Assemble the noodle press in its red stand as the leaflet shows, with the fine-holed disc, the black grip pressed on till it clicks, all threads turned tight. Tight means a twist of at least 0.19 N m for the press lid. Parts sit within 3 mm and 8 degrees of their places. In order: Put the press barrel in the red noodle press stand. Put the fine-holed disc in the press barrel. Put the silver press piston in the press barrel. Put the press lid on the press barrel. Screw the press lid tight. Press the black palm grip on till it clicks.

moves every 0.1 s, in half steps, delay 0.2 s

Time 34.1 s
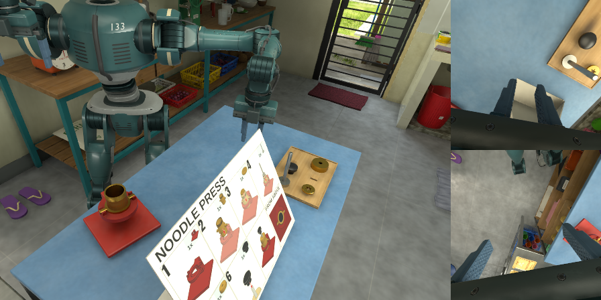C537 R374580437501600501600499504110e302539455 L528623424501600500597499474030e538574498

L594506496
L578508492
L553512491
L528516494e496490488
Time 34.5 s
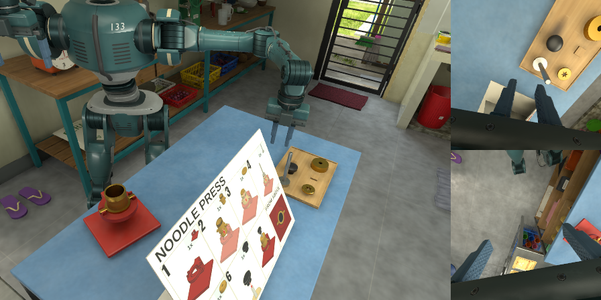C537 R374580437501600500600499504110e302539455 L549625424500600501597500475030e538575499

L511514498
L503506499
hold
hold
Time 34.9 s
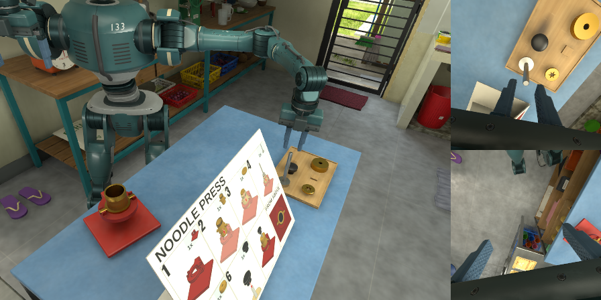C537 R374580437501600501600499504110e302539455 L557627423500600501597500474030e538574496

hold
L499516497
L499532497
L499542497
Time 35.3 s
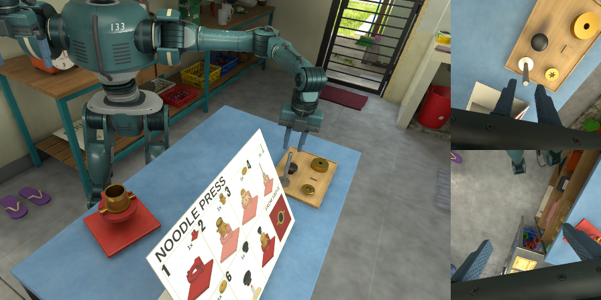C537 R374580437501600500600499504110e302539455 L557628423501600500597499474030e538574496

L500540500498500499500
L500532500
L500522500
hold
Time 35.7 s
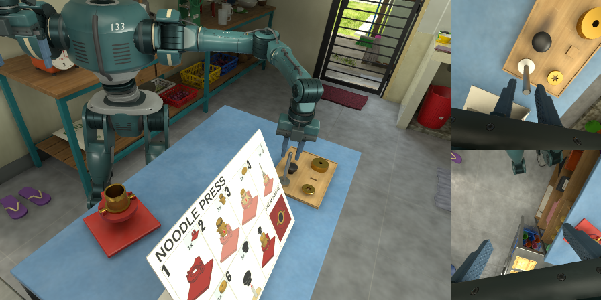C537 R374580437501600501600499504110e302539455 L557636423501600500597499474030e538575496

hold
L500500500
L500500500500500500470
hold
hold
